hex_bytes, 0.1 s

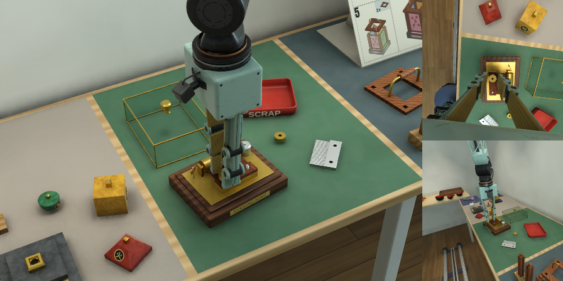R -5 779 821, 0 100 0, -44 0 90, 32. Camera 862, -2 66 75, 100 4 0

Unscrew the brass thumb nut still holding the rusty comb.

7FD7FE7FB7FE8009ECD10
